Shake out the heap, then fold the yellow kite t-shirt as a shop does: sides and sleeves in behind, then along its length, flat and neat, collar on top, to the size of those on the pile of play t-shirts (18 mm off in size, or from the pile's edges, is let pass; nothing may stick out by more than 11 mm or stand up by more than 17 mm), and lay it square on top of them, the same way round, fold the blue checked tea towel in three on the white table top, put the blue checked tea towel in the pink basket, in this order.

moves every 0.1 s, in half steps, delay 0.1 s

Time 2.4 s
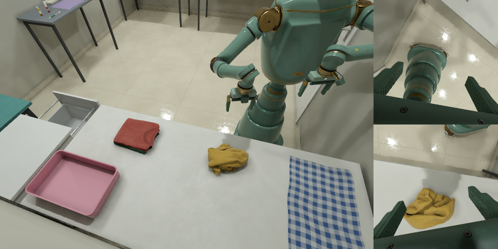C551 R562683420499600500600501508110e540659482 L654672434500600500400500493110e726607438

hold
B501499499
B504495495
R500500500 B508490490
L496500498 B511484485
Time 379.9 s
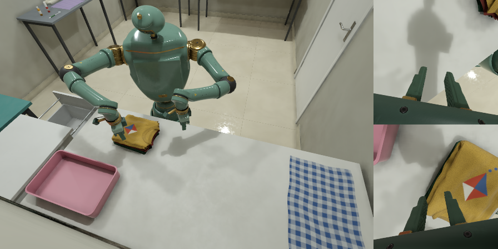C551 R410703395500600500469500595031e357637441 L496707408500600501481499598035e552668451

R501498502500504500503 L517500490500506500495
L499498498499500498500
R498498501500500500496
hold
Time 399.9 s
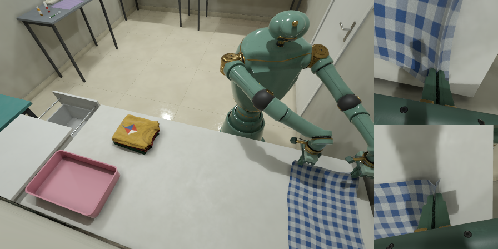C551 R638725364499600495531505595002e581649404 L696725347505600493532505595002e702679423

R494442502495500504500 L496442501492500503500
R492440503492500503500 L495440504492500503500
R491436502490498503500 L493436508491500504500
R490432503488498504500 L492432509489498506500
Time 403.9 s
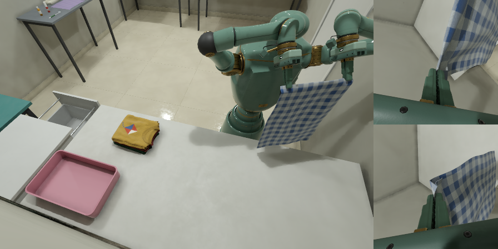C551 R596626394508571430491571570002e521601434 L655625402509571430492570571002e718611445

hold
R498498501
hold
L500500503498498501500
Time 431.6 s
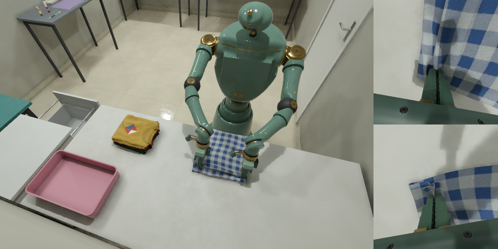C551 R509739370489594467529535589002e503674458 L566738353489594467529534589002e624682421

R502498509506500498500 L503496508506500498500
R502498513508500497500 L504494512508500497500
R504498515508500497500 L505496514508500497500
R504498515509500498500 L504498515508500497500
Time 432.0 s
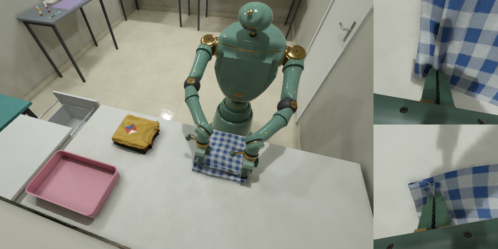C551 R510738372491595471530530591002e503674458 L567738355491595472530530591002e624681421

R505498516509500498500 L505498514508500497500
R506498515509500498500 L506498515508500497500
R505498516509500496500 L506498518510500497500
R506498518510500497500 L507500520510500497500
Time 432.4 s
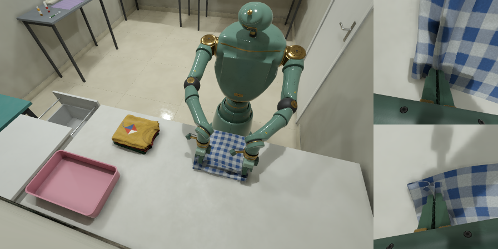C551 R511738375493597478530523592002e503673458 L568738358493597478531523592002e624681421

R505500521510500497500 L506500518510500497500
R507500520512500496500 L505502521512500496500
R505502521512500496500 L507500522512500496500
R507502522512500496500 L507500522512500496500
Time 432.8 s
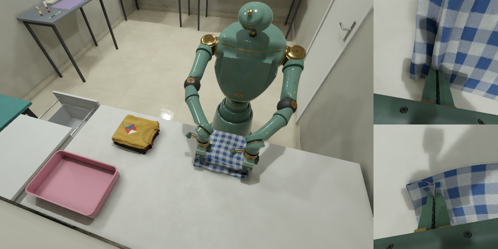C551 R512739380495599486531515594002e503673458 L569738362495599486531515594002e624681421

R507502522512500496500e503494498 L508502521512500496500
R504502515509500498500e503494498 L505500514508500497500
R502500506 L502500506
L501498502502500499500
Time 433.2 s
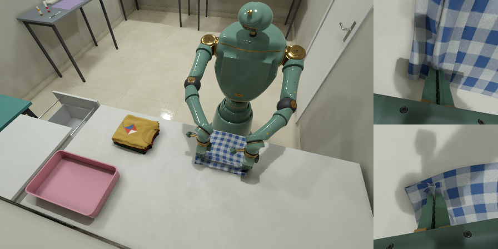C551 R513739382497600491531509595002e504673458 L570738365497600491531509594002e623681421

L500498500
hold
hold
hold
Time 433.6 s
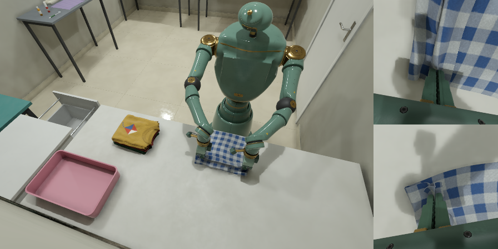C551 R513739382497600491531509595002e504673458 L570738365497600492532509594002e622681421

hold
hold
hold
hold
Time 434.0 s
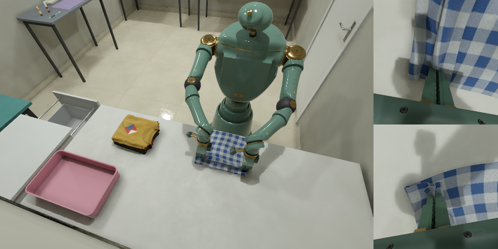C551 R513739382497600491531509595002e504673458 L570738365497600492532509594002e622681421

hold
hold
hold
hold
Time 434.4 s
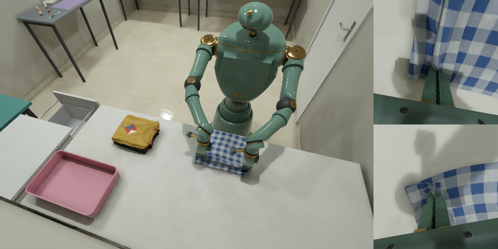C551 R513739382497600491531509595002e504673458 L570738365497600492532509594002e622681421

hold
hold
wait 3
R500498503 L501498504
R503500508 L503500508 B502500500
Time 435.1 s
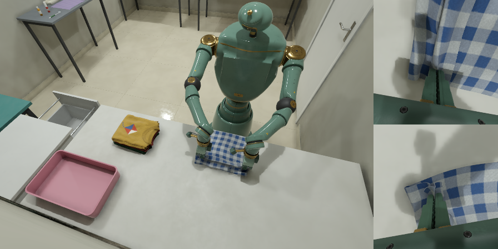C551 R513739382497600491531509595002e504673458 L570738365497600492532509594002e623681421

R505500514 L505500514 B506500500
R504500519 L505500516 B509500499
R505500521502500499500 L507500520e529508496 B511500499
R505500524 L508500524 B512500500
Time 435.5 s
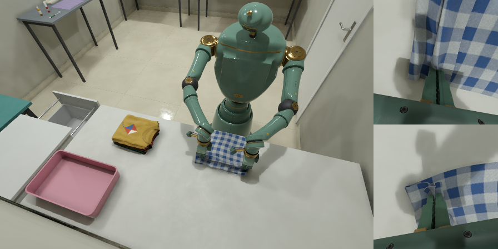C551 R513739383497600491531510595002e497673457 L570738365497600491532509594002e627684417

R507498522 L508498521 B511500500
R506500518 L505500516 B509500500
R504500512 L502498513 B506500500
hold
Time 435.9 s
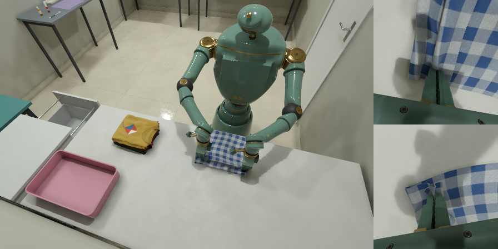C551 R513739383497600491531509595002e492673455 L570738365497600491532509594002e629685413

hold
hold
L500500500
hold
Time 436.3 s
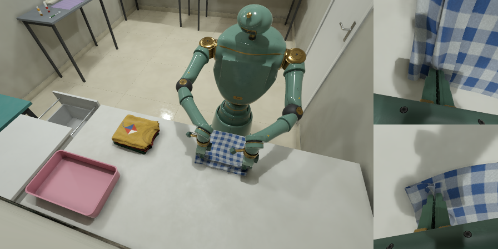C551 R513739382497600492531509595002e492673455 L570738365497600492532509594002e629685413

hold
hold
R500496500503500498514 L500496500502500499514
R502494499506500498512 L502492499506500498512
R502492499506500498500 L502492499506500498500
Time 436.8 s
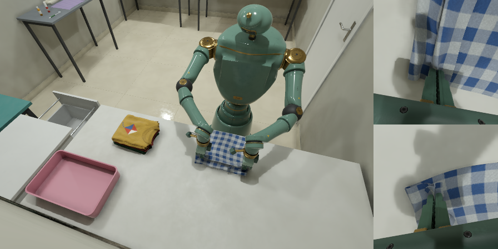C551 R513739382498600493531507595016e494673454 L570738365498600493532508595015e628684413

R502494499506500498504 L500494500506500498510
R499496496506500498500 L500496500506500498500
R498496494506500498505 L502496499506500498524
R498498494504500499500 L500498500504500499500
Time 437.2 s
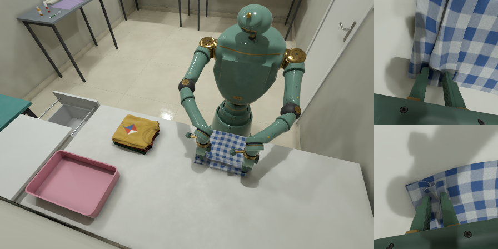C551 R513738382500600498531502595023e498672452 L570737365499600498532502595038e625682413

R499498496504500499500 L500498503504500499500
R499500498 L501500502
R500502500 L500502500
R500506500 L500506500
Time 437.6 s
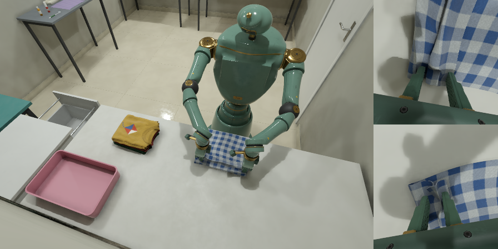C551 R513738381500600501531499595023e501672451 L570737365500600500532500595038e624682413

R500508500 L501508502
R501510502 L501510502
R501510502 L500510500
L498506501
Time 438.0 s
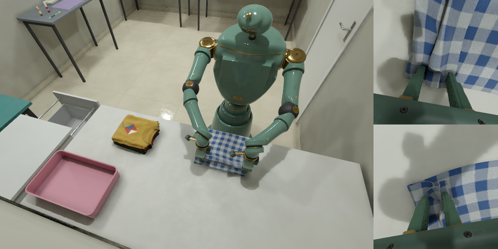C551 R513740381500600501531499595023e501673451 L570739365500600500532500595038e623683414

hold
R500506500
hold
hold
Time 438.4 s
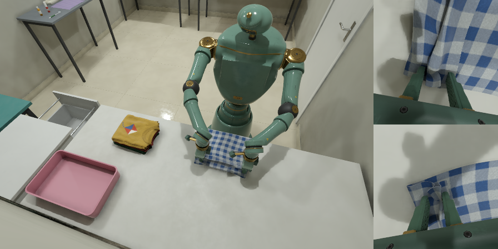C551 R513740381500600501531499595023e502673451 L570740365500600500532500595038e623683414

R502504506500500500510 L502502503500500500508
R504504512500500500521 L504502509500500500517
R504504515 L504502512
R504504515500500500510 L504502512500500500509
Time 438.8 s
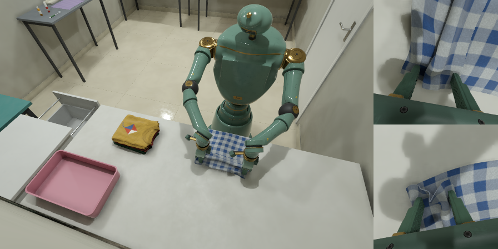C551 R513740382500600500531500595044e499673452 L570740366500600500532500595055e625684414

R504504512 L503502510
R504504512 L504502509
R503504510
L502502503
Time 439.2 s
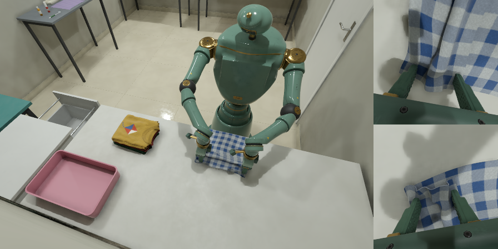C551 R514740384500600500532500595054e496674453 L571740368500600500532500595064e627685414

hold
hold
hold
hold
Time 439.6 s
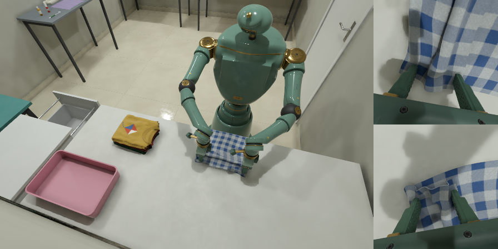C551 R514740384500600500531500595054e496674453 L571740368500600500532500595064e627685414

L501502502502500499500
R500504503503500500510 L501502502503500498508
R502504506 L502502503
R503504510502500499511 L503502508500500500514
R502504513 L504504509
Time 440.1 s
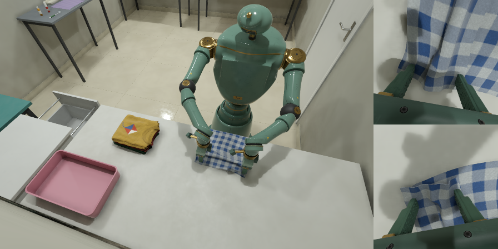C551 R514740385500600501531499595074e496674453 L571740368501600501532499595080e628685414

R502504513500500500510 L504504509503500500508
R505504514 L503502510
R504504512 L503504510
L503504508
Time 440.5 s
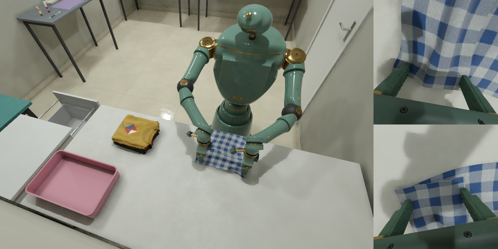C551 R515740387500600501531499595084e493674455 L571740370500600501532499595088e629686414

R502504506
hold
hold
hold
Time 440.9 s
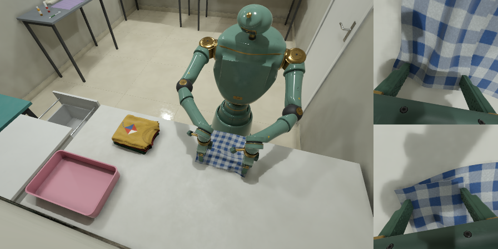C551 R515740388500600501531499595084e493674455 L572740370500600501532499595088e630686414

hold
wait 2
L504504505502500499505
L505504506502500499510
L505502506
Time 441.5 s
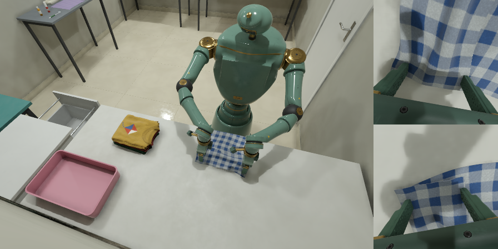C551 R515740388500600501531499595084e493674455 L572740371500600500532500595098e631686414

L504504505
hold
hold
hold
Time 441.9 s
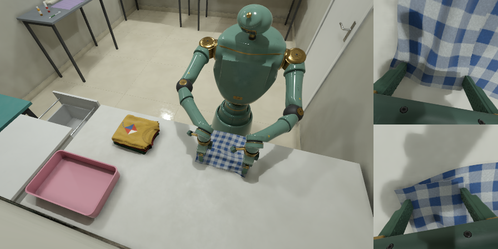C551 R515740388500600501531499595084e493674455 L572740372500600500532500595098e631687414

hold
hold
hold
R501492502 L502492503
R501484502 L502484503
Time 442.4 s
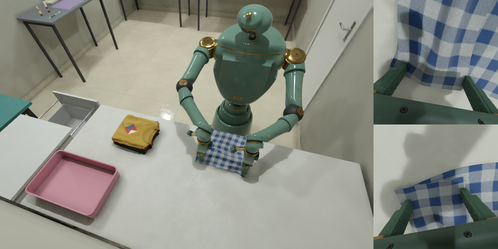C551 R515740388500600501531499595084e492674455 L572739372500600501532499595098e631687413

R500480500 L500480500
R498484501500500500487 L500484500500500500485
R501492504 L499490506
R505498506497500500481 L502496509498500501475
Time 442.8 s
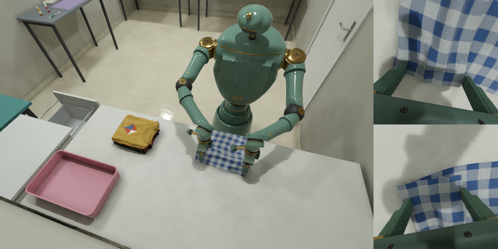C551 R515736388500600501531499595071e491672455 L572736372500600501532499595083e632685413

R508500511496500501500 L504500515496498501500
R509500516497500502487 L503502520496500501485
R513500520 L503502528
R516500525497500500488 L505502534498500501485
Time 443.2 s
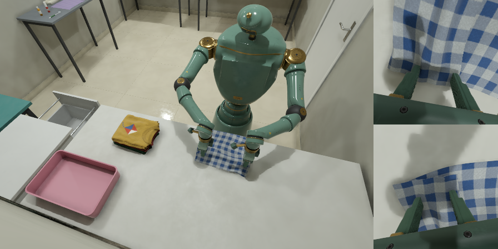C551 R517737390499600499531502595047e488672457 L573736375499600498532502595053e636687413

R520502530497500500500 L505502541496500501500
R521504535496500501488 L506502545496500501485
R525504537 L506504548
R523504535498500501500e484494509 L506506548498500501500
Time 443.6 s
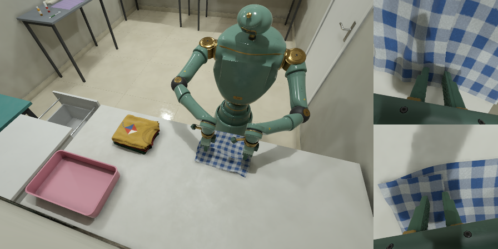C551 R521737397499600496532505595023e484673460 L574737384499600495531505595023e642690414

R514502522 L503504530
hold
R501500502
hold
